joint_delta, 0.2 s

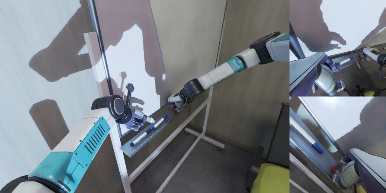R joints 71 65 -105 108 21 -56 72, 500 -336 966, 5 -26 -96, 100 0 6, 0, tips 14 34 121, 16 60 122, 7 32 77, -8 29 70, -16 30 60. L joints 57 33 -70 100 78 -55 72, 458 -69 1072, -49 -68 -54, -84 20 50, 13, tips 15 -25 122, 15 -70 123, 7 -36 87, -8 -31 78, -18 -32 70. Torso joints 570. Camera 149 247 1419, 63 -62 -47, -72 -69 -7

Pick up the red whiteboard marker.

R499500499499499501500500t502516494i502484495m500499496r500499496l501500498 L500500500499500500500499t500500500i500499500m500500500r500500500l500500501
